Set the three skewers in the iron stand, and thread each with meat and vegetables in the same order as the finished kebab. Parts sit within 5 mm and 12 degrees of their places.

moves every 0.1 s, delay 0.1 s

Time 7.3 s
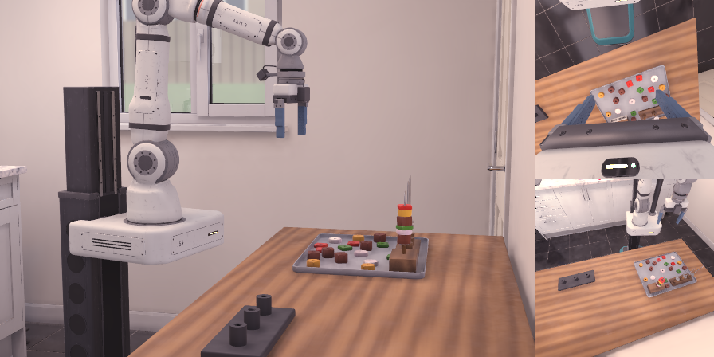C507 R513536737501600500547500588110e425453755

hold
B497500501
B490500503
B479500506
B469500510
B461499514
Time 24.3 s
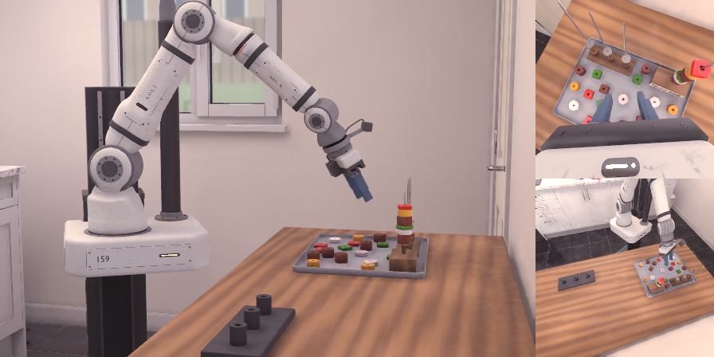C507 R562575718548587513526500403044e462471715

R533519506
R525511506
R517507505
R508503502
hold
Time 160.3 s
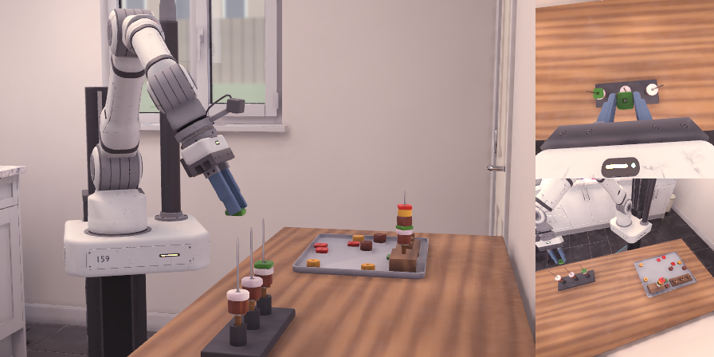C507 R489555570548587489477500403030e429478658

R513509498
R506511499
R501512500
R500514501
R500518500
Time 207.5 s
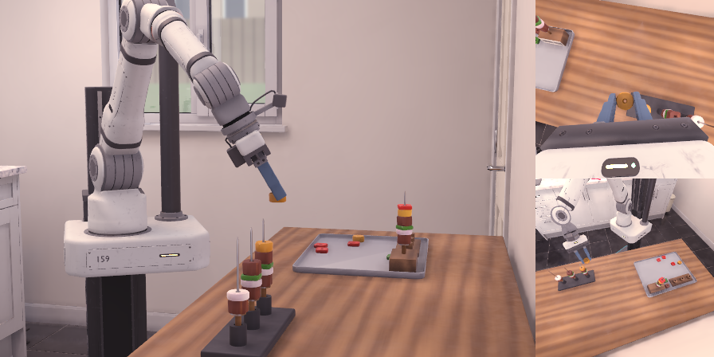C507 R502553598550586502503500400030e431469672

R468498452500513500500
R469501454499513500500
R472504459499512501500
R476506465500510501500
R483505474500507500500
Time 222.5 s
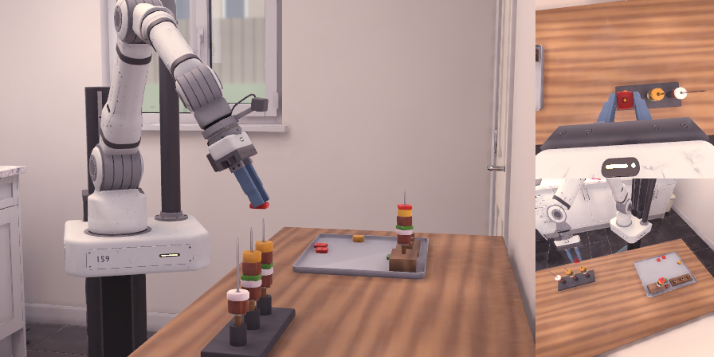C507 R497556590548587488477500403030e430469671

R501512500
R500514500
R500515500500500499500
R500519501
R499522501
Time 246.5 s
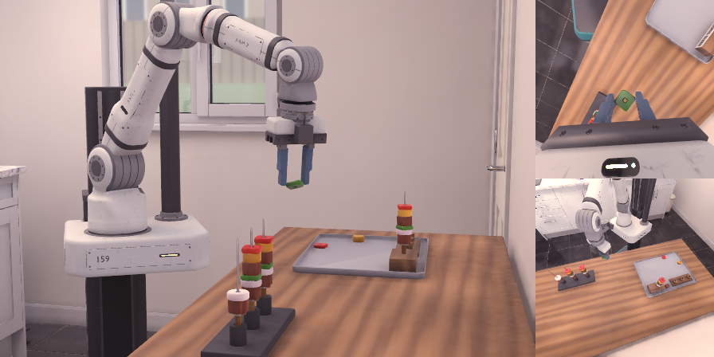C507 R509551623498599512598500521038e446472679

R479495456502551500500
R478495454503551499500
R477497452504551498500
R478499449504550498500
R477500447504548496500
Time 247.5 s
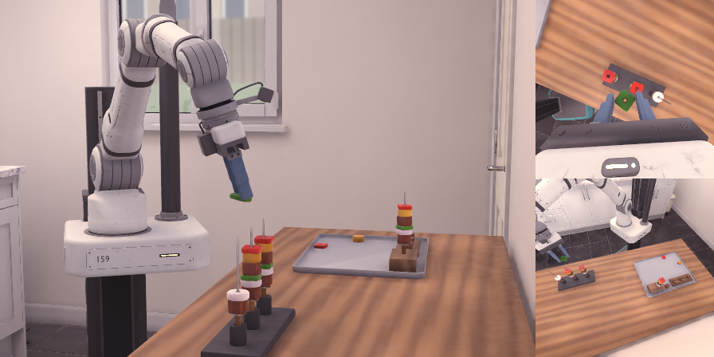C507 R487550571533594505513501401038e432484653

R480509450499527488500
R484508457498521489500
R489508468498515492500
R493505479498509494500
R497502490499504497500
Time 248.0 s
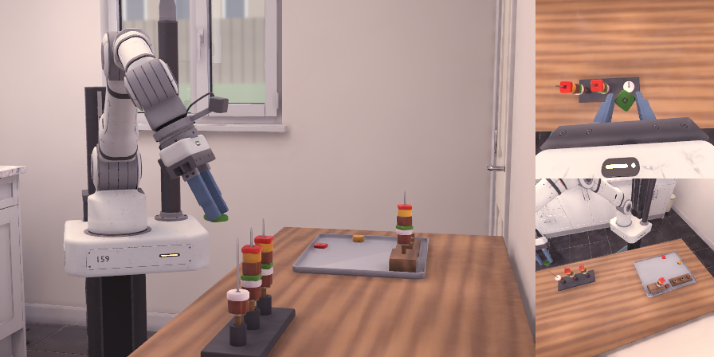C507 R479555551548587489478500402038e426490645

hold
hold
R500500501500500500500
hold
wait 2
R506499499
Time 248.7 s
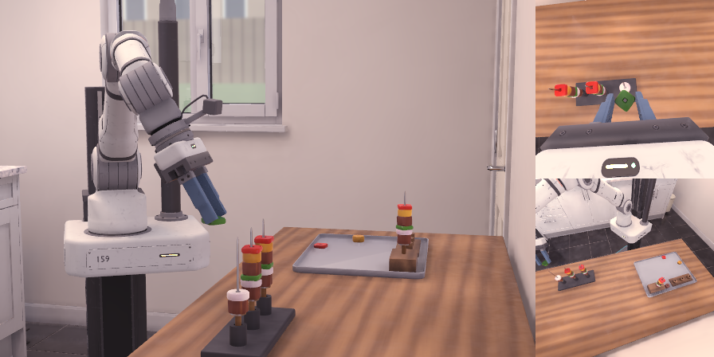C507 R479555550548587489477500403038e425490645

R512500498
R519501497
R522501496
R518504497
R512509498
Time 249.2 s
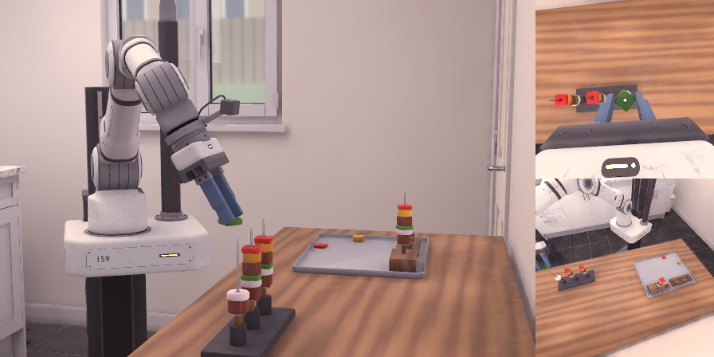C507 R487555549548587489477500403038e430494643

R506512499
R502512500
R499515501
R499518500
R499527500
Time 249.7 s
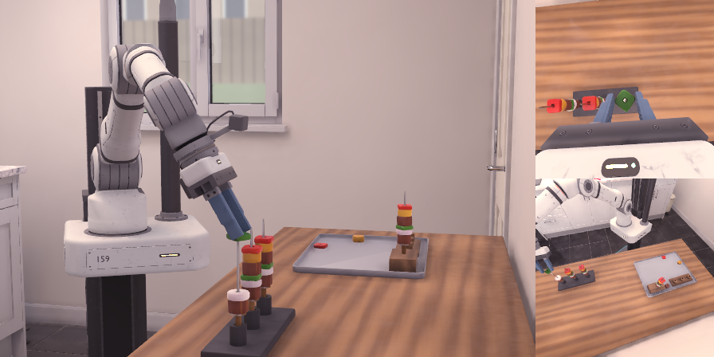C507 R489563548549587489477500403038e431496641

R500536500
R500539501
R500536501
R500526501
R499515500
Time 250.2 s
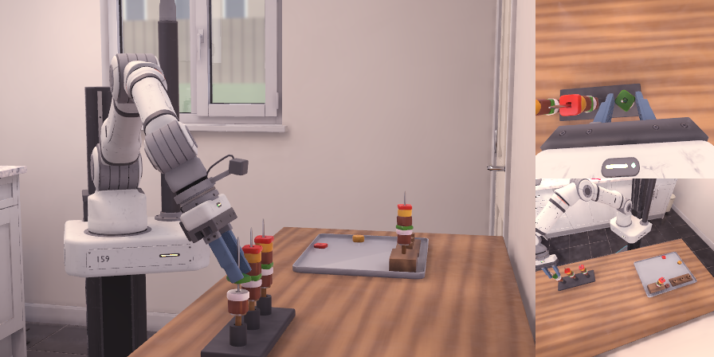C507 R489580548549587489477500403038e432501639

R499507500
hold
hold
hold
R500500500500500500512
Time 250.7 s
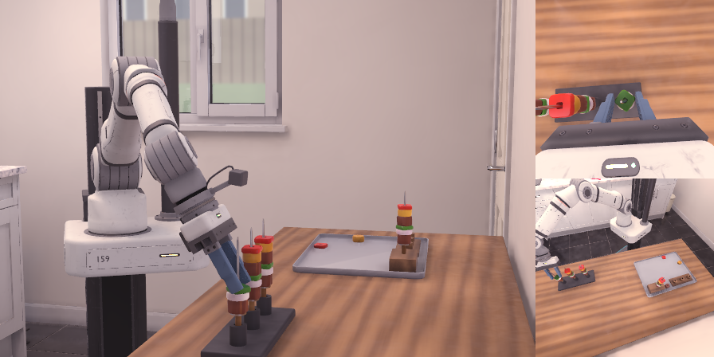C507 R488582548548587489477500403038e432502638

hold
hold
R500499501
hold
hold
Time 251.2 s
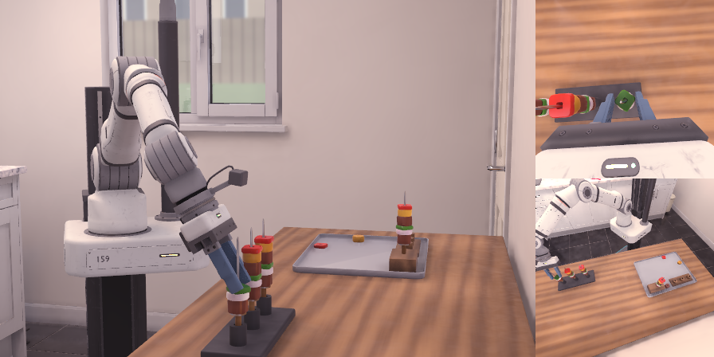C507 R489582549549587489477500403046e432502638

R500500500
hold
R496498501
R490494503
R480489506
R471484509
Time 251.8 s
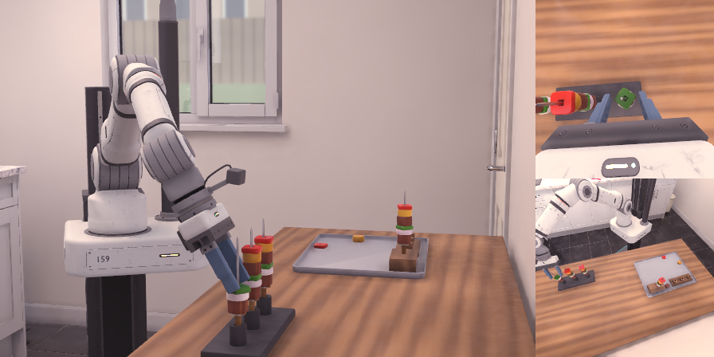C507 R486581549548587488477500403050e430499639

R466481519501498502500
R467480532501495505500
R473481545501491507497
R479484553502489509500
R483487556502488510500
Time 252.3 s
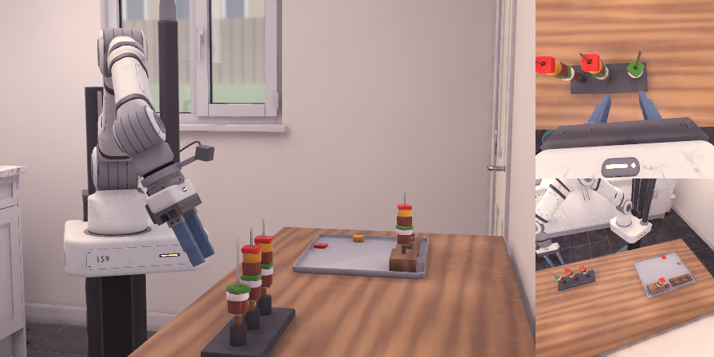C507 R471572564543590493485499401047e423482652

R485488556502488511497
R486487556501487511500
R488487557501485510500
R491489558500481509500
R495491559499476509500
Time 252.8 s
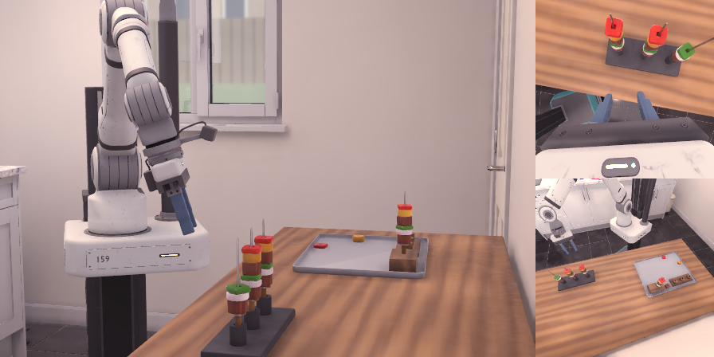C507 R463566593527596502508500400044e421467672

R501493559499470508500
R506495558499465506500
R510497557499460505500
R513498557498456504500
R516499556498454503500
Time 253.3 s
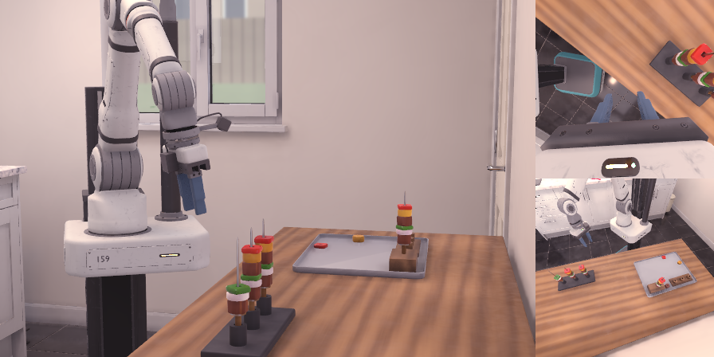C507 R465563622512599510563500422044e421459689

R518500553498452502500
R520501550499451501500
R522502547499450500500
R522503545500451500500
R523504543500451500500
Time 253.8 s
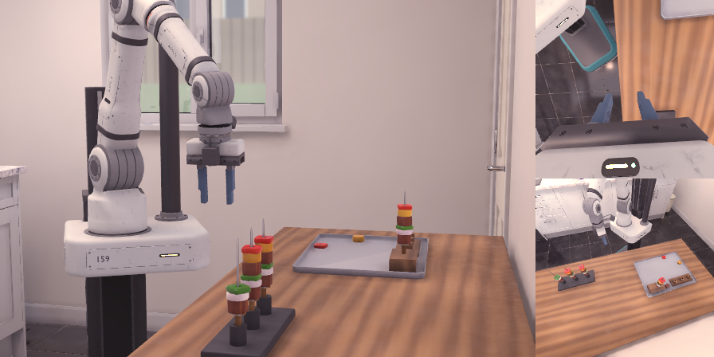C507 R475564648500599510600500497044e422457701

R524505540500451500500
R525505538501451500500
R527505536501451500500
R529506535502451500500
R532507535502450501500
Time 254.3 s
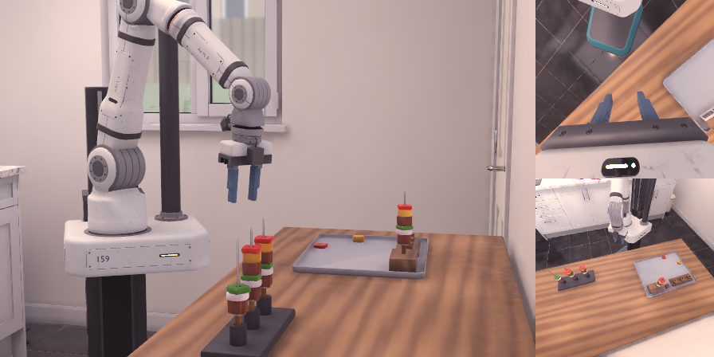C507 R487567668491599506566501575044e429457706

R536508534502451501500
R539510533501452502500
R543511531501453503500
R545512529500455503500
R547513527500458504500
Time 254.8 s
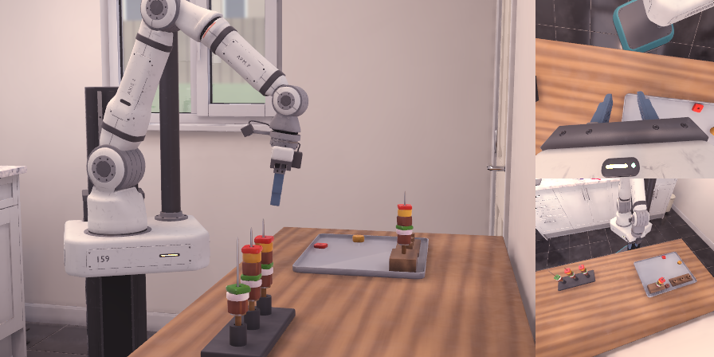C507 R507571685484599497486500599044e445462709

R548514524499461504500
R550515522498464504500
R551515519497467504500
R551516518496469504500
R552516515495472504500
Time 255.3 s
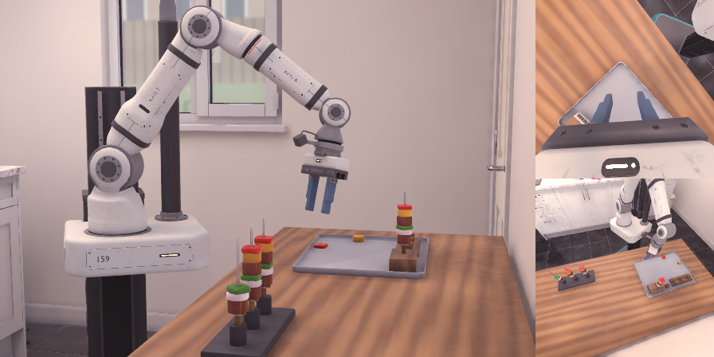C507 R532578697483597483428500569044e467475715

R552517513494474504500
R553517511494476503500
R553518510493478502500
R554518508492481502500
R554518506492483502500
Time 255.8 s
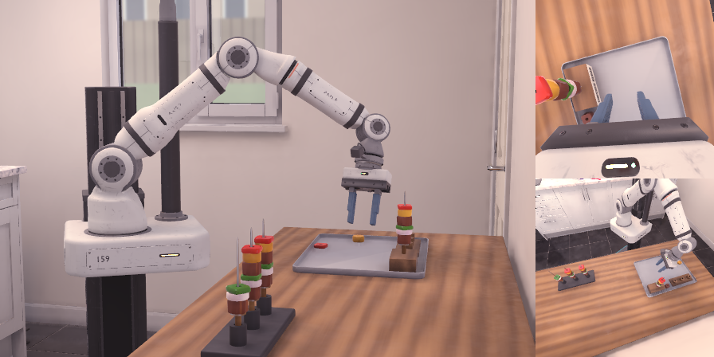C507 R559587704488593465405499532044e486494722

R551518505492485501500
R545516503492488500500
R536512501494491500500
R526508500496494500500
R515505499497497499500
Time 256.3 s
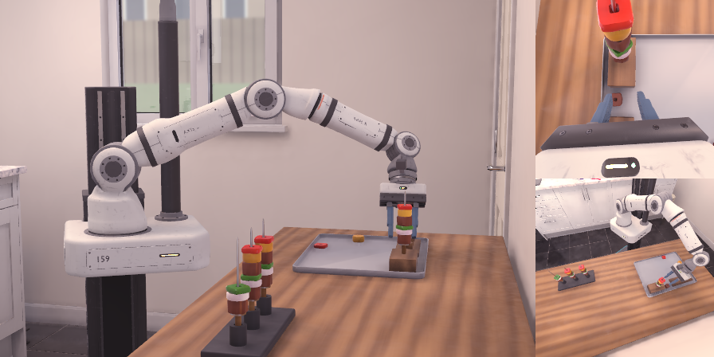C507 R582595706494588452401499510044e498517727

R506502499
R502500500
R500499499500500500500
hold
R500500500
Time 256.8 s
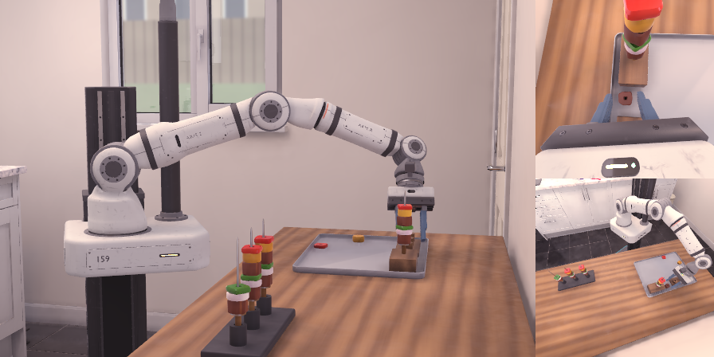C507 R585596706495586450400500508044e499520727

hold
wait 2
R499505499500503500497
R499512497500505500500
R499520497500505500500
R499523498500504500500
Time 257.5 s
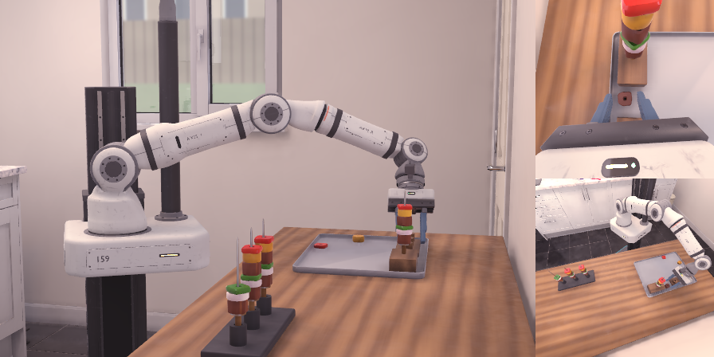C507 R585599705493586450401500513041e500524727

R499519499500502500497
R500513499
R500506500500500500497
R500502500
R500500500500500500497
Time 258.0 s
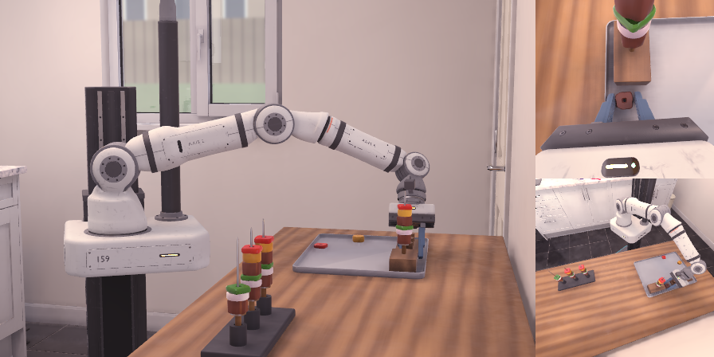C507 R585606705492586450401500516035e502528727

hold
R500500500500500500497
hold
R500500500500500500497
hold
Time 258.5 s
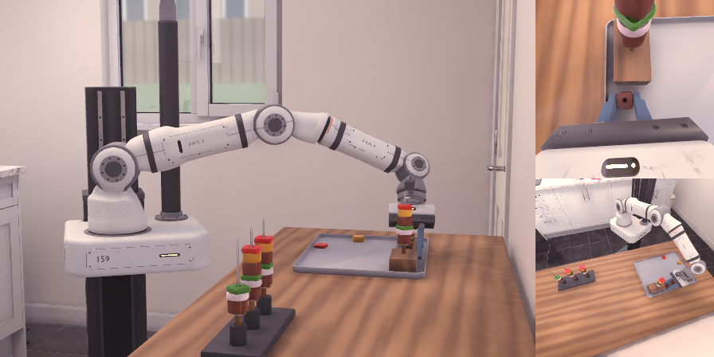C507 R585606705492586450401500516028e502528727

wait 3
R500492500
R499482500501500500500
R495468500501501499500
R488461499502503499500
R474460499504505499500
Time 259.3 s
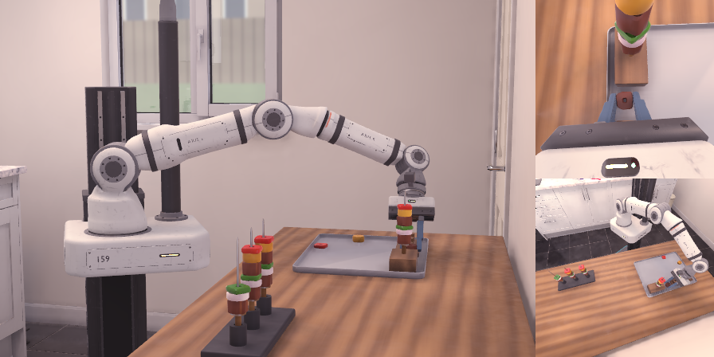C507 R584598705492587451401500516028e499519726

R460465499507508499500
R450470499509510498500
R447474499509511498500
R445477499509511498500
R445478498509512497500
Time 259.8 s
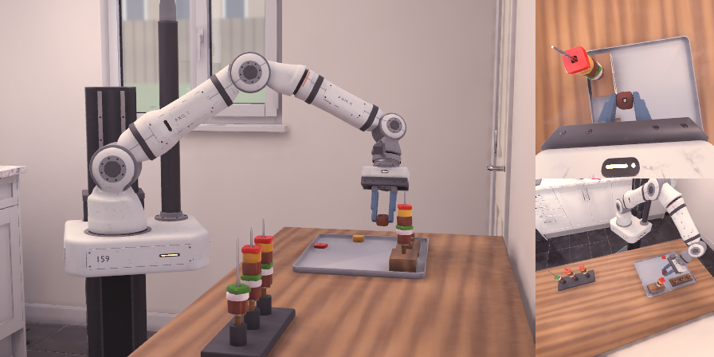C507 R561582704489593464405500531028e481488721

R445478497509514497500
R446478494508517497500
R447479490507522497500
R447479485506527496500
R449480480505533496500
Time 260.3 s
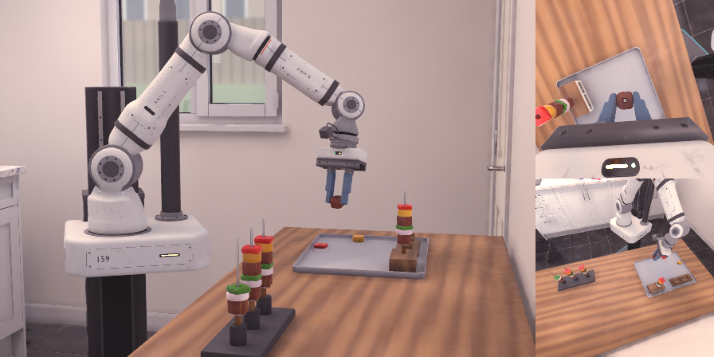C507 R533571701487597481419500558028e458468716

R450481476504537496500
R452482473503542497500
R454483470502545497500
R457484467501548498500
R459485465500550498500
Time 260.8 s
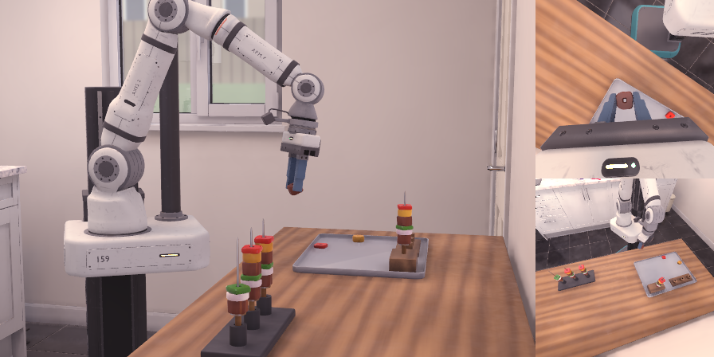C507 R509562687487599497477500597028e437459710

R463486465499551499500
R465487464499551499500
R469488463499551500500
R471489463499550500500
R473490462499550501500
